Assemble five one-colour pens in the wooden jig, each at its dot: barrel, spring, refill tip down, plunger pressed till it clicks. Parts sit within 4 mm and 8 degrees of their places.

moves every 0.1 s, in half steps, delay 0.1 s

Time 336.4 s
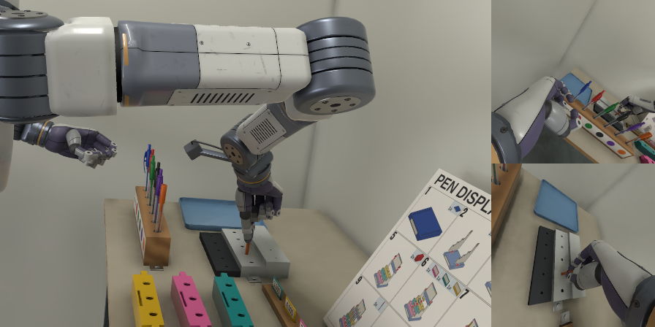C513 R516605534509600498524500597000t515538624i516555625m506544571r490540562l479540556e528518441 L437591584577534446442500418007t518469606i518437608m506456574r490459566l478461560e316551557

Rt501505499m500500497r500501497l500500498
R500490500
R500472500m500500497l500501498
R498454500
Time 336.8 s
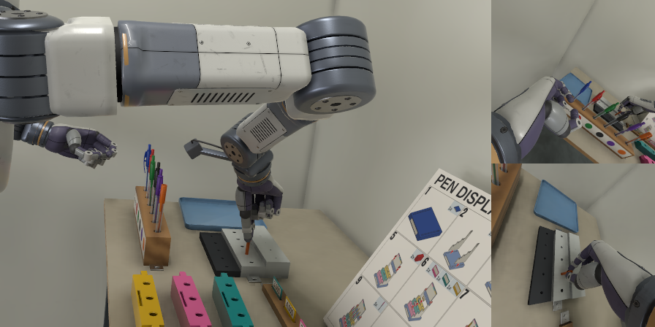C513 R516604534509600498524500597000t515537624i516555625m506544567r490541559l479540554e528517441 L437591584577534446442500418007t518469606i518437608m506456574r490459566l478461560e316551557

R496442499r500501499e498460488
R488428498e496454487
R480414497e492444487
R462410496e490444488
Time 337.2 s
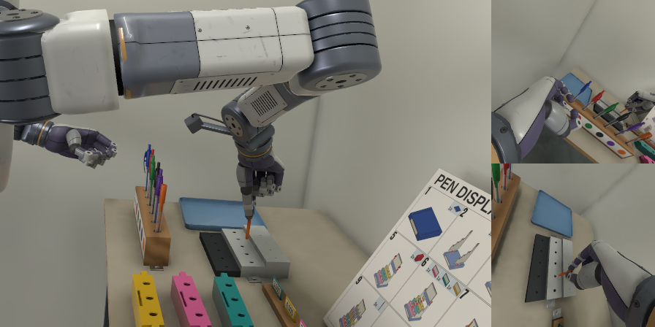C513 R514591534509600498524499597000t515537624i516555625m506544565r490542558l479541553e527510439 L437591584577534445442500418007t518469606i518437608m506456574r490459566l478461560e316551557

R444414493500502500500e487446494
R427426490500506500500e486452502
R415440486500508500500e482456511
R407452485500508500500
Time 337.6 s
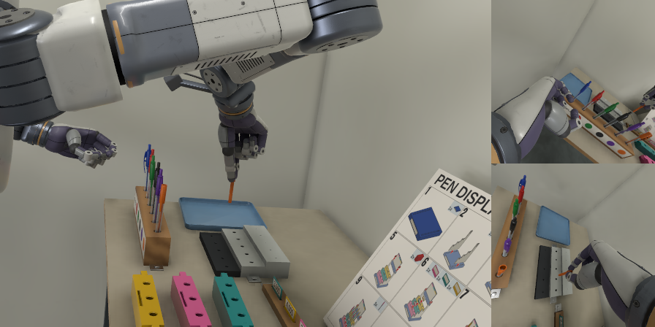C513 R505576532509600499525499597000t515537624i516555625m506544565r490542558l479541553e525500437 L437591584577534446442500418007t518469606i518437608m506456574r490459566l478461560e316551557

R403458484498508500500
R407468485498506500500
R411480487500506502500e473470538
R429494488500504502500
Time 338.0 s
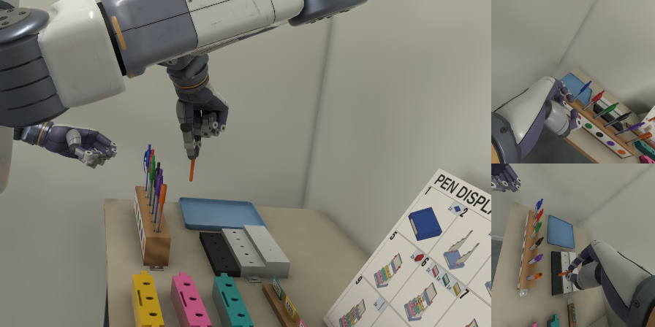C513 R484567529509600498531499595000t515537624i516555625m506544565r490542558l479541553e521493442 L437591584577534445442500418007t518469606i518437608m506456574r490459566l478461560e316551557

R449504491
R472508495
hold
hold
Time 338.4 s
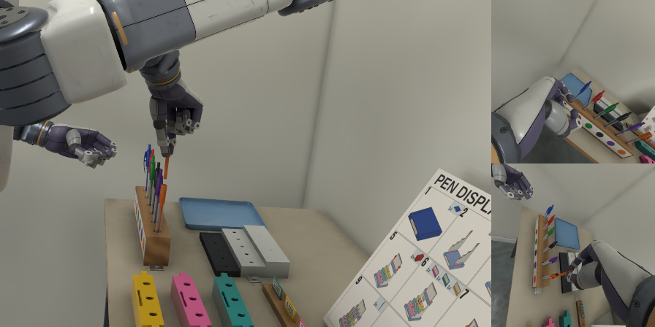C513 R475568527509600498532499595000t515537624i516555625m506544565r490542558l479541553e517490448 L437591584577534446442500418007t518469606i518437608m506456574r490459566l478461560e316551557

hold
hold
R502504500502500502500
R504510499505500505500
R505512497507500507500
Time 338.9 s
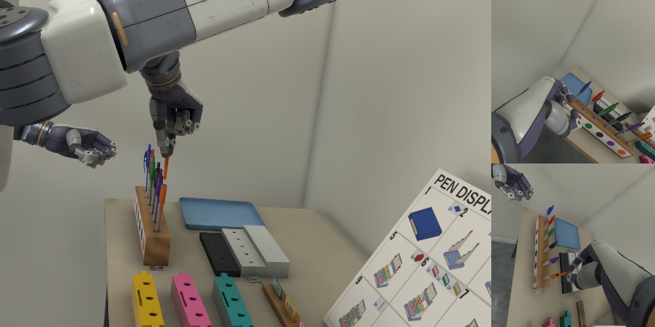C513 R475568527508600498532499595000t515537624i516555625m506544565r490542558l479541553e517490448 L437591584577534446442500418007t518469606i518437608m506456574r490459566l478461560e316551557

R504512499505500507500
R504506501503500505500
hold
hold
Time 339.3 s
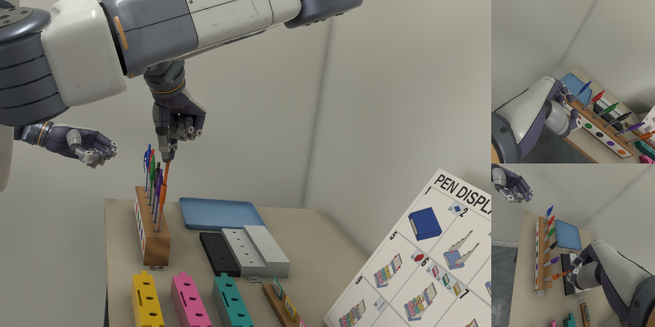C513 R476570527504600502532497595000t515537624i516555625m506544565r490542558l479541553e520493446 L437591584577534446442500418007t518469606i518437608m506456574r490459566l478461560e316551557

hold
R500508498
R500512500
R498512500
hold
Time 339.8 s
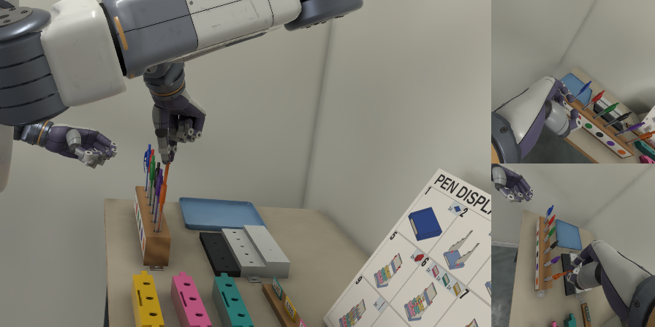C513 R476571527504600502532497595000t515537624i516555625m506544565r490542558l479541553e520494446 L437591584577534446442500418007t518469606i518437608m506456574r490459566l478461560e316551557

hold
hold
R502512500
R502526500
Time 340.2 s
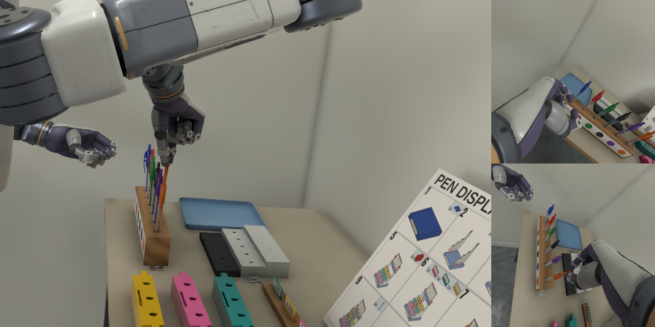C513 R475572527504600502532497595000t515537624i516555625m506544565r490542558l479541553e520495446 L437591584577534446442500418007t518469606i518437608m506456574r490459566l478461560e316551557

R502530500
R500524500
R498520500e499506508
R498518500
